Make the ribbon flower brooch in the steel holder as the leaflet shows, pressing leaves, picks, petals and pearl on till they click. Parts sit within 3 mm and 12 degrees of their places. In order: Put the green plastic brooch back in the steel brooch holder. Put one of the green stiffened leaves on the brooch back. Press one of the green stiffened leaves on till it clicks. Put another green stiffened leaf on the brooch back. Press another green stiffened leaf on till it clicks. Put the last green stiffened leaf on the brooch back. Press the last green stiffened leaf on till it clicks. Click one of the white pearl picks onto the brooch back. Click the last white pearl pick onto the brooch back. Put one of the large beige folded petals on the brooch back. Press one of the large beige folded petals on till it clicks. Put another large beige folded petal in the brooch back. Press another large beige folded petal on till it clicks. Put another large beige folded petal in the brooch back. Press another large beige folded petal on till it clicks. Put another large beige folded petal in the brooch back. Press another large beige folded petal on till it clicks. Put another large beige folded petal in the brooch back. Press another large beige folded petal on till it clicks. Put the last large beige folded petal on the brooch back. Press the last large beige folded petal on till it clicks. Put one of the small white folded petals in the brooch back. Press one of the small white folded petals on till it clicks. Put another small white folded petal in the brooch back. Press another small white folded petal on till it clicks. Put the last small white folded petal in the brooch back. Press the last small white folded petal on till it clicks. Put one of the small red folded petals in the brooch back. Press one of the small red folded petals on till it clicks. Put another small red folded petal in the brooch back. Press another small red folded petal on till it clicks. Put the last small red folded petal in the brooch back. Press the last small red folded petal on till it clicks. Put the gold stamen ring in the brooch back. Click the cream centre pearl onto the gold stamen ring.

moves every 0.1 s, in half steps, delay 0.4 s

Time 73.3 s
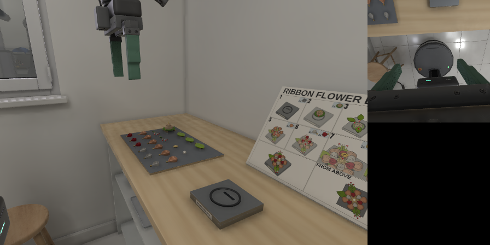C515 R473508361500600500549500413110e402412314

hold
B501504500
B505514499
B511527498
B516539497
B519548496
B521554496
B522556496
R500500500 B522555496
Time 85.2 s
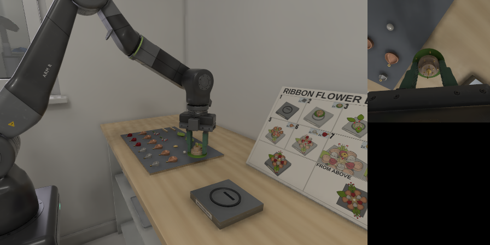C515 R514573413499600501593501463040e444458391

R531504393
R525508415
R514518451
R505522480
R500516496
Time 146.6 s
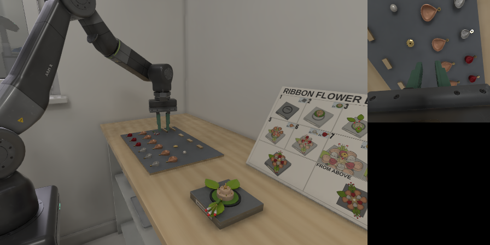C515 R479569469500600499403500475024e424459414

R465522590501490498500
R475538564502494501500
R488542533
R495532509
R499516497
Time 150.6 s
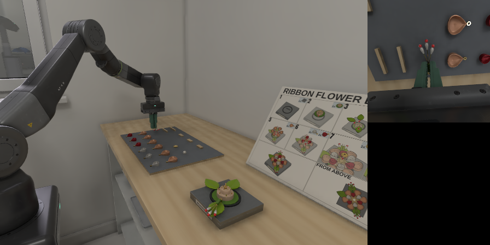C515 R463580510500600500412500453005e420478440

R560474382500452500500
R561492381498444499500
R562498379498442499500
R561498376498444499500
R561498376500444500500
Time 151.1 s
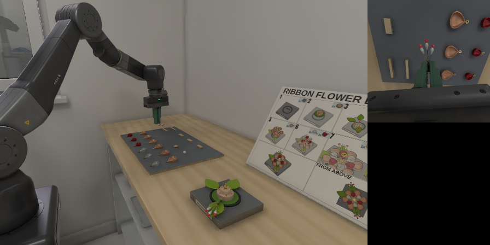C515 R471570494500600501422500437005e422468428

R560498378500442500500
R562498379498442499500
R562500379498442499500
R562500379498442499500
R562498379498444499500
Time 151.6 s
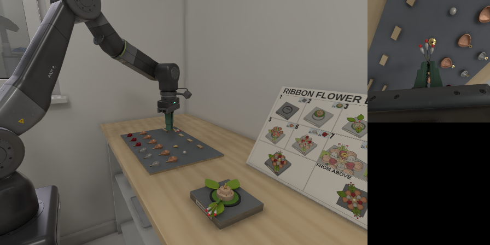C515 R488569462500600501465500406005e429459411

R560498378498444499500
R560498378500442500500
R562498379501442498500
R564498380499442497500
R561500381498444499500
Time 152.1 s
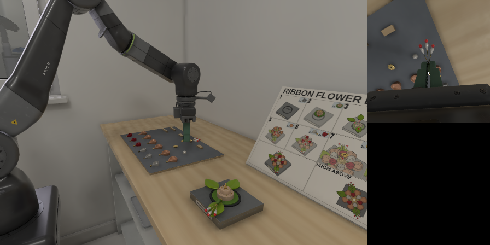C515 R506569429499600500518500402005e437456397

R560500382498446499500
R554498393498454499500
R545500408498466499500
R528518442498480499500
R512534475
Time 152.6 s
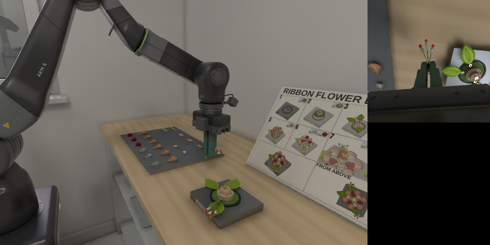C515 R523569396499600501566501425005e447458383

R503538495498498499500
R500532500
R497520501
hold
hold
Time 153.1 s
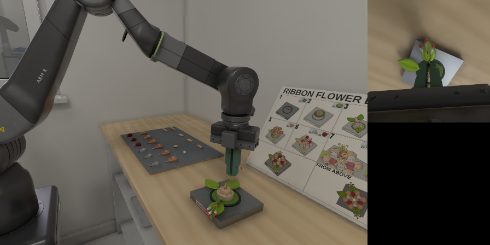C515 R533573376499600500584500445005e456462376

hold
hold
hold
R496498502
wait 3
R497502501
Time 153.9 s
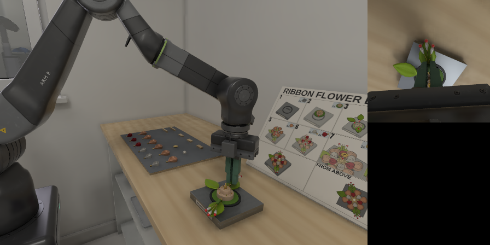C515 R533578376500600499584500445005e458464376

R497506501
R500506500
R500504500
R498504499
R497506501
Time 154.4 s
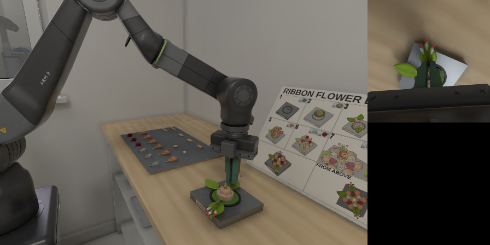C515 R533578376500600499584500445005e458464376

hold
R497500501
hold
hold
R498506499
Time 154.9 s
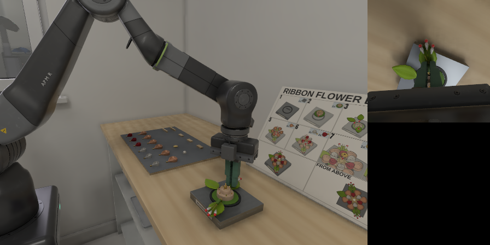C515 R533580376500600499584500445005e459465377

R498512499
R498512499
R497516501503498499500
hold
hold
hold
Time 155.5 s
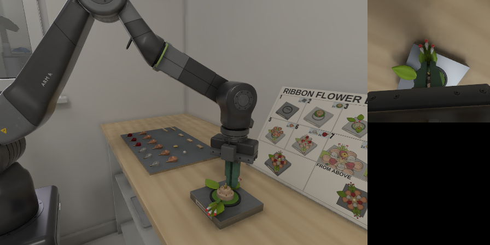C515 R533580376500600499584500445005e460465377

R498506499
R498500499500500500510
R498498499500500500508
hold
hold
hold
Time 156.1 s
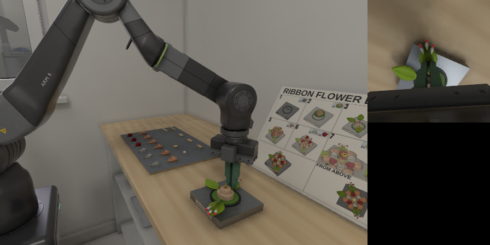C515 R533581376500600500584500446005e460465377

hold
R497494501
R497474501
R496452502
R491446508500502500500
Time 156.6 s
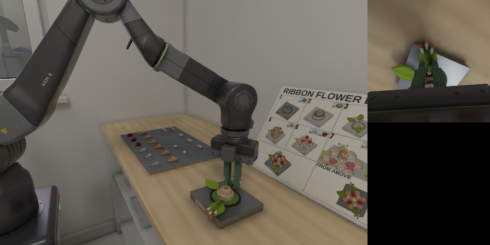C515 R533581376500600500584500446013e460465376

R481454521500504500530
R460474551500510500500
R439490578500514500500
R425498595500522500500
R419500601500528500500
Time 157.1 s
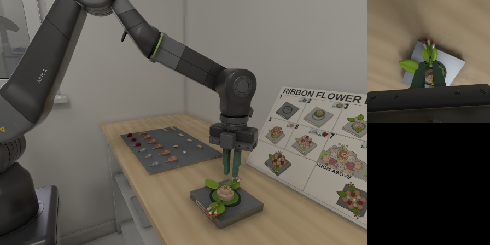C515 R532571378500600500584500445013e455462376

R418498603500530500500
R418498603502532501500
R419500601502530501500
R424504597502524501500
R437522579502516501500
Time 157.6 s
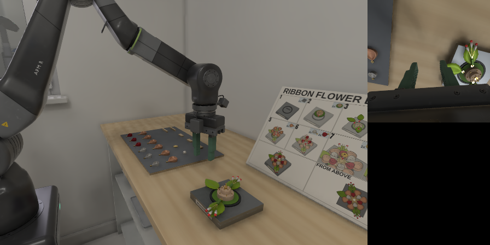C515 R514569401500600500572499430043e443455384

R454538557502510501500
R476542530
R492534509500502500500
R497520501
hold
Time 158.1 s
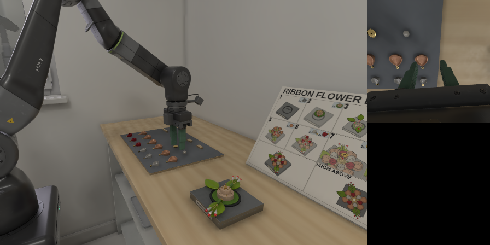C515 R495573425500600500555500416043e432452394

hold
R499498497
hold
hold
hold
R499500497
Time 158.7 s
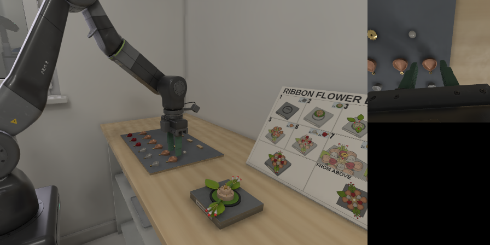C515 R493579428500600500553500415043e434455399

hold
R499498497
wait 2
R500516500
R500532500
R498530499
R498518499
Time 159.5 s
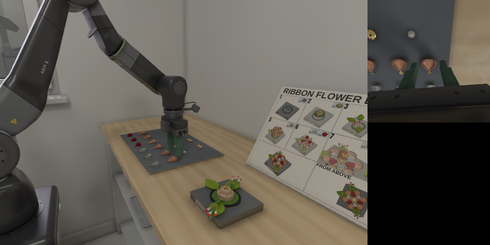C515 R493579428500600500553500415043e434455398

R498508499
R498504499
hold
R499500497500500500497
hold
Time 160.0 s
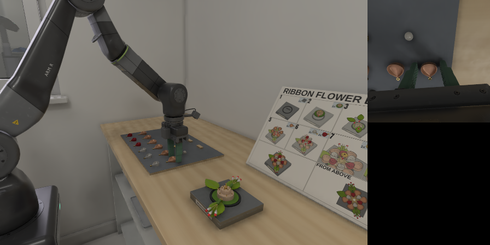C515 R493585428500600500553500415043e437457401

R500498500
hold
R498498499500500500497
hold
R498498499500500500497
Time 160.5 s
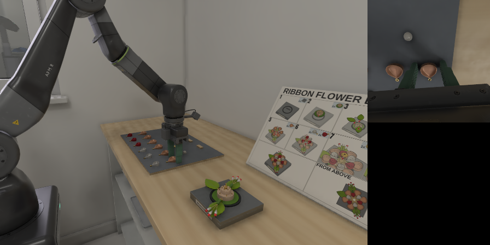C515 R493586428500600500553500415041e437458401

hold
R498498499502500501497
hold
R501500498500500500497
hold
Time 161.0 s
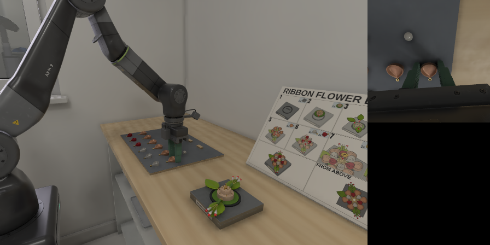C515 R493585428500600500553500415034e437458401

R498496499
R498488499
R498478499
R498470499
R498474499
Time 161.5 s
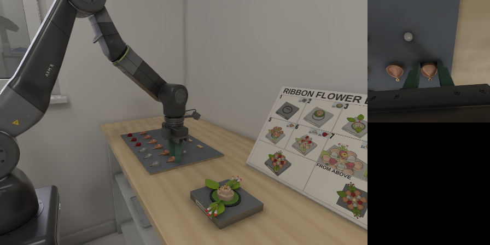C515 R493585428499600500553500415032e437458401

hold
hold
hold
R509476484
R524454465
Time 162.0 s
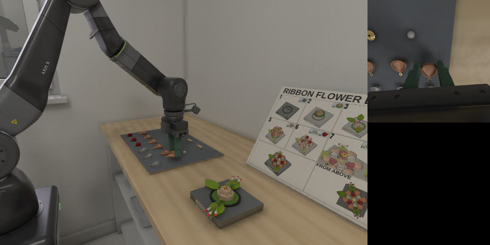C515 R493580428500600500553500415032e435456399

R545446441501502498500
R563454421
R573472408500504500500
R575490405500506500500
R575498405498506499500
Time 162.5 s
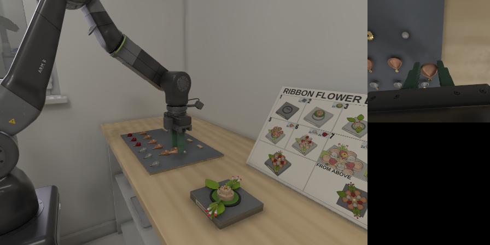C515 R497574423500600500553500415032e434454396

R576500403498506499500
R576500403
R575498405500504500500
R570498413498504499500
R562500423498504499500
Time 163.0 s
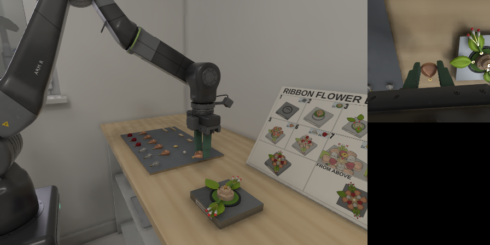C515 R518569398500600500549500413032e442455385

R541510448
R520520472
R506526490
R499526497
R497516501
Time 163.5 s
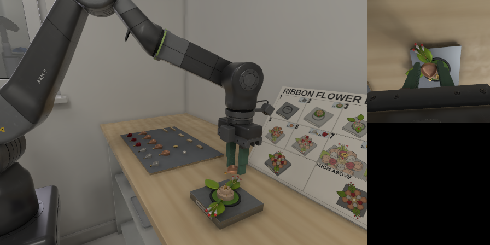C515 R537569375499600500546501411032e456462375

hold
hold
hold
hold
hold
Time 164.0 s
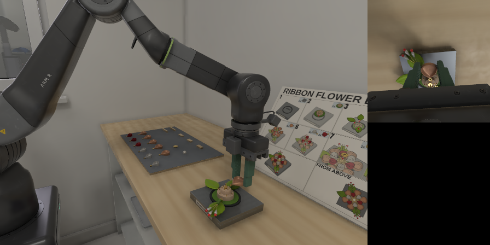C515 R538575372500600500546500411032e461466374

R496498502
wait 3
R500504500
R500510500
R500510500
R497506501
R497506501
R497506501
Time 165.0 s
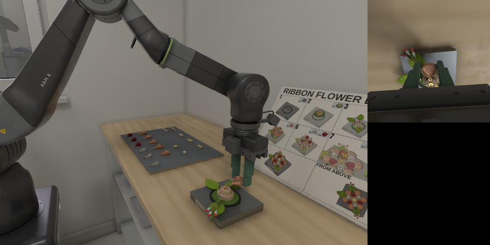C515 R538575373500600500546500411032e461466374

hold
hold
R498498499
hold
hold
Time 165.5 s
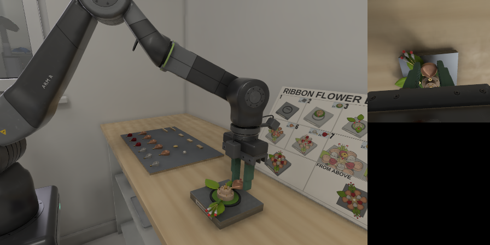C515 R538578373500600500546500411032e462467375

hold
R497498501500500500505
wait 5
R498492499
R498478499
R494474499508500486500
R486486497518500464500
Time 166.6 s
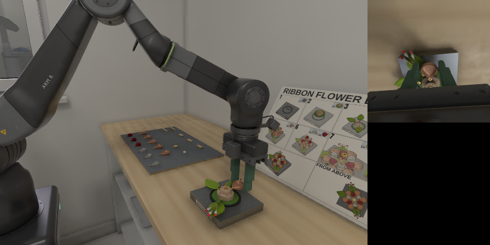C515 R538578373500600500546500411037e462467375

R478494490526500450479
R475494491529500445500
R483494490521500455470
R490496494
R497498498503500495500
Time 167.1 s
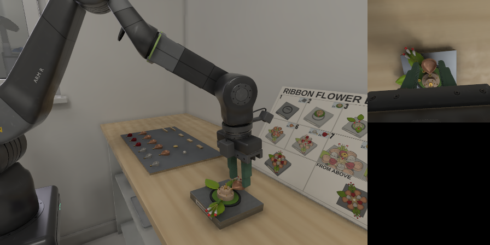C515 R537575372516598509546501411037e456461372

R499498502
R499504502
R497514501
R497518501
R498514499
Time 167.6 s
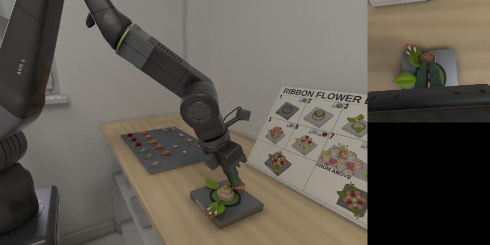C515 R534574370541589521546500411004e446454367

R498510499
R497514501
R497516501
hold
hold
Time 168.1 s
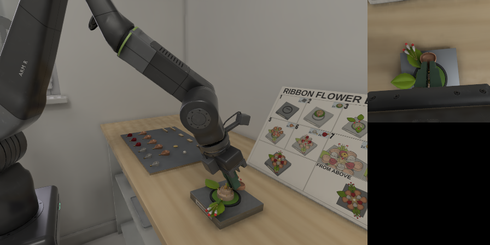C515 R534577371541589522546500411004e448455367

R497490501498500503539
R497468501
R495452504
R488456514
R474472538498500503500
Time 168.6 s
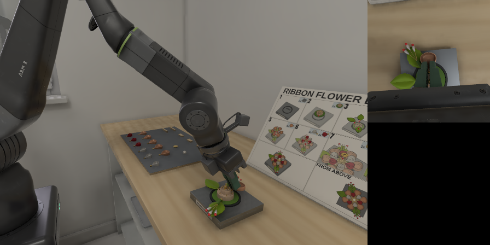C515 R534577370541589522546500411004e448456367

R456490565496502507500
R441500588494504510500
R431500601494504515500
R429500605492504518500
R427502604490504522500
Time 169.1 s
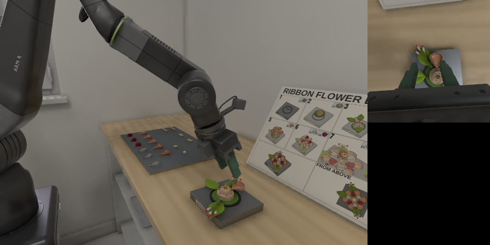C515 R530568376538590520546500411043e441451368

R425502604488504525500
R427500604490504526500
R427500604491506525500
R427500604492504523500
R427502604494502519500
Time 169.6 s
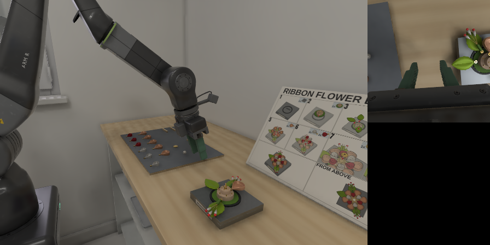C515 R512569404524597511542500409043e432449381

R432506599497504514500
R447522580499502511500
R464540555500500509500
R481542529
R492534509
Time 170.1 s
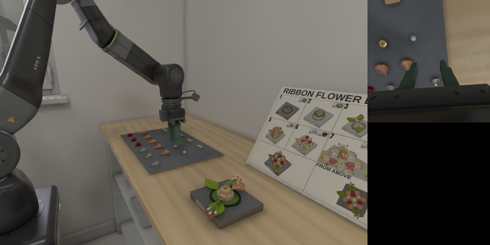C515 R492570432505600501539499408043e428451395

R498518499
hold
R499498497
hold
hold
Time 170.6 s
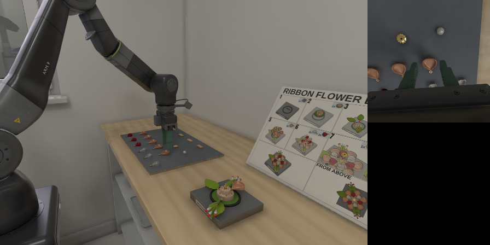C515 R485579442500600500538500408043e429456405

hold
hold
R499500497
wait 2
R501498498
hold
R498508499
R498524499500496500500
R500530500500494500500
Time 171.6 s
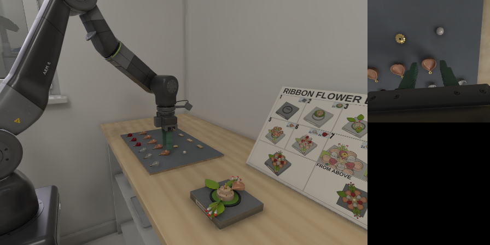C515 R485579442500600500538500408043e430456405

R500524500
R498512499
R498506496
R499502497
hold
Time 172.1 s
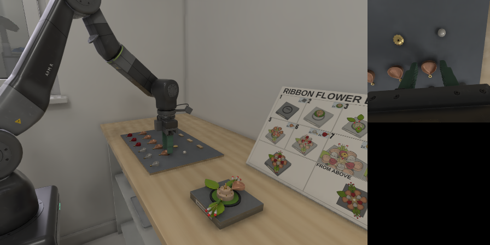C515 R486583442500600500540500409043e432458407

R498498499500500500497
hold
hold
hold
R500498500500500500497
hold
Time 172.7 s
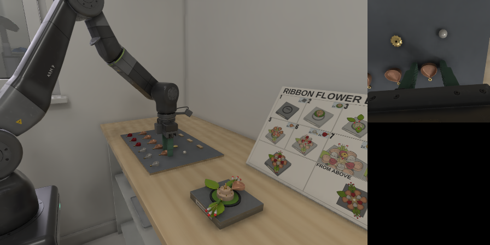C515 R486585442500600500541500409043e433459408

R499500497500500500497
hold
R499498497500500500497
R498498499
hold
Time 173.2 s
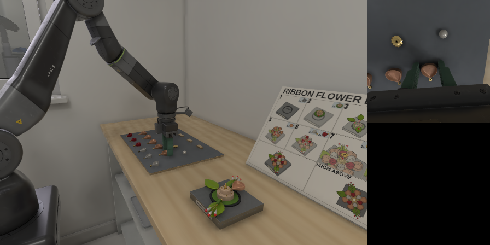C515 R486585442500600500541500409033e433459408

R498492499
R498484499
R498474499
R501470498
R501478498
hold
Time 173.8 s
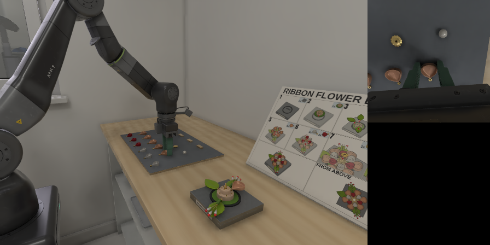C515 R486585442500600500541500409032e432459408

hold
hold
R509472480501504498500
R525448457501510498500
R543444423500518500500
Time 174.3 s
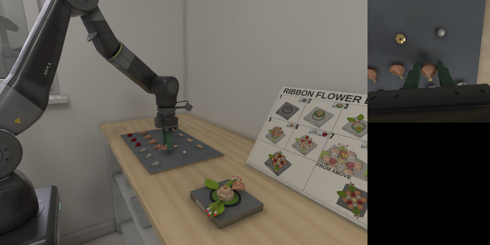C515 R486580442500600500541500409032e430456405

R561458401500526500500
R570478388500536500500
R571492384500544500500
R571498384500546500500
R572498385498546499500
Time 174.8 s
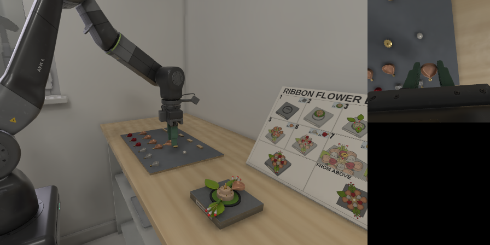C515 R493571431500600500531500405032e430453398

R572500385498548499500
R571500384498548499500
R571498384498546499500
R571500384500544500500
R570500388500538500500
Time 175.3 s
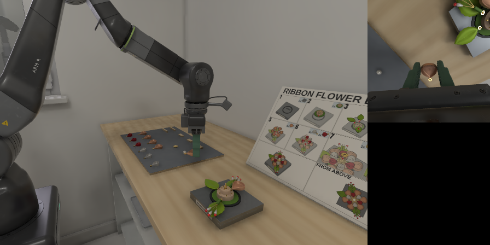C515 R513569400500600501491501400032e439453385

R564500396498530499500
R545506424498518499500
R526516458498510499500
R510526483
R502528497
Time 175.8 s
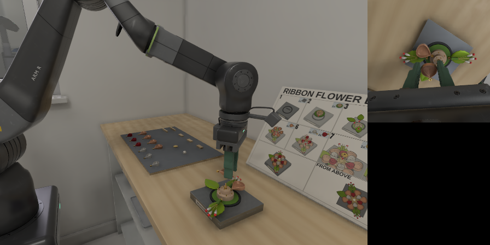C515 R533569369500600501453501412032e453459373

R497518501
hold
hold
hold
hold
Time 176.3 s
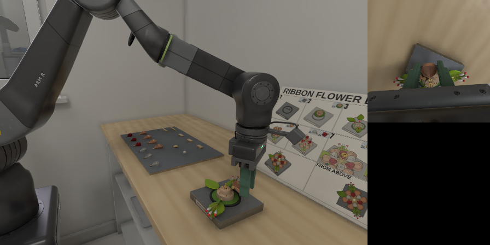C515 R538575360500600500447500415032e461465368

hold
R496498502
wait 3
R500504500
R500510500
R497510501
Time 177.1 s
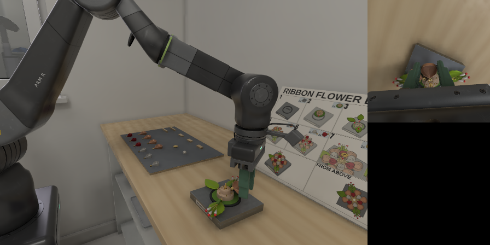C515 R538575360500600500447500415032e461465368

R496506500
R497506501
R497506501
hold
hold
hold
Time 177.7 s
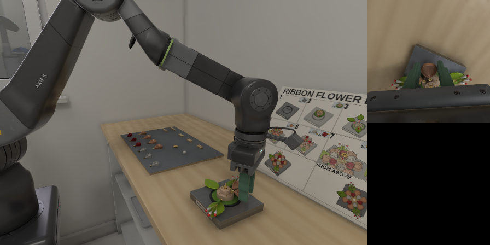C515 R538577360500600500447500415032e462466368

R497498501500502500505
hold
hold
hold
hold
hold
